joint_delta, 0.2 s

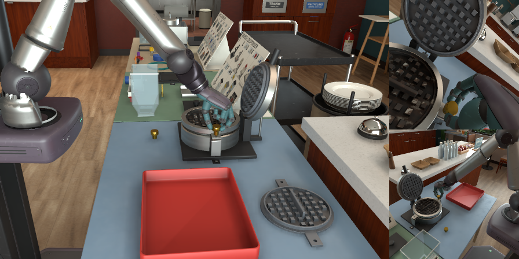R joints -25 31 -10 110 -54 7 70, 557 127 114, -1 -1 -100, 100 -1 -1, 19, tips 15 29 124, 25 63 126, 6 64 125, -10 41 58, -21 40 52. Torso joints 636. Base. Camera 468 -865 581, 2 90 -44, 100 -1 2

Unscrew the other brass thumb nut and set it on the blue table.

R706499698503476468328485t501519494i498488496m500492497r500501498l500500499 B500500500
